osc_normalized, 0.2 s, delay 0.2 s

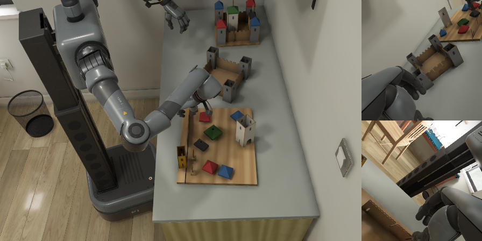R 378 -272 120, 10 22 -97, -92 40 0, 21, tips 16 28 123, 25 66 125, 6 66 125, -13 40 67. L 488 231 192, 1 0 -100, -67 74 0, 45, tips 17 -16 123, 26 -78 124, 6 -78 124, -15 -78 121. Base. Camera 155 -1202 1232, 13 63 -77, 95 -29 -8

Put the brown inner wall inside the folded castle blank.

[-0.002, -0.003, -0.010, 0.004, 0.000, 0.004, 0.56, 0.000, 0.000, 0.000, 0.000, 0.000, 0.000, 0.000, 0.000, 0.000, 0.000, 0.000, 0.000, 0.000, 0.000, 0.000, 0.000, 0.000, 0.000, 0.05, 0.000, 0.000, 0.000, 0.000, 0.000, 0.000, 0.000, 0.000, 0.000, 0.000, 0.000, 0.000, 0.000, 0.000, 0.000]
